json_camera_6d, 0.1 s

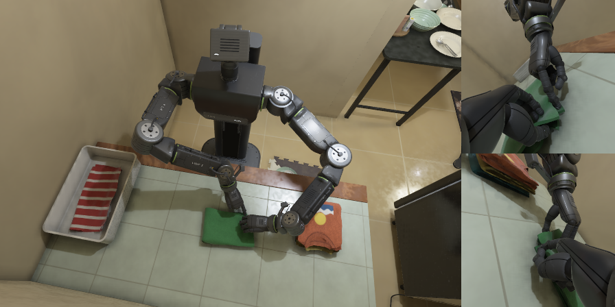R 25 213 1060, -2 47 88, 44 80 -41, 0, tips 28 66 79, 24 92 102, 4 34 54, -9 31 50, -19 31 46. L 69 279 1016, -34 40 85, 93 25 26, 17, tips 13 -26 104, 17 -55 105, 3 -55 105, -10 -52 103, -23 -53 92. Base. Camera 1909, 2 -46 -89
{"right": {"position": [0.025, 0.213, 1.060], "rotation": [0.895, -0.385, 0.223, 0.445, 0.797, -0.410], "gripper": 0.000, "thumb": [0.028, 0.066, 0.079], "index": [0.024, 0.092, 0.102], "middle": [0.004, 0.034, 0.054], "ring": [-0.009, 0.031, 0.050], "little": [-0.019, 0.031, 0.046]}, "left": {"position": [0.069, 0.279, 1.016], "rotation": [0.113, -0.880, 0.462, 0.932, 0.254, 0.257], "gripper": 0.017, "thumb": [0.013, -0.026, 0.104], "index": [0.017, -0.055, 0.105], "middle": [0.003, -0.055, 0.105], "ring": [-0.010, -0.052, 0.103], "little": [-0.023, -0.053, 0.092]}, "base": [0.000, 0.000, 0.000]}

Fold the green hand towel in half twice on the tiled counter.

{"right": {"position": [0.025, 0.213, 1.061], "rotation": [0.896, -0.384, 0.224, 0.444, 0.799, -0.405], "gripper": 0.000, "thumb": [0.027, 0.066, 0.079], "index": [0.024, 0.091, 0.103], "middle": [0.004, 0.034, 0.054], "ring": [-0.009, 0.031, 0.050], "little": [-0.019, 0.031, 0.046]}, "left": {"position": [0.068, 0.280, 1.017], "rotation": [0.113, -0.880, 0.461, 0.933, 0.254, 0.255], "gripper": 0.000, "thumb": [0.014, -0.042, 0.099], "index": [0.017, -0.047, 0.103], "middle": [0.003, -0.050, 0.103], "ring": [-0.010, -0.051, 0.103], "little": [-0.023, -0.053, 0.092]}, "base": [0.000, 0.000, 0.000]}
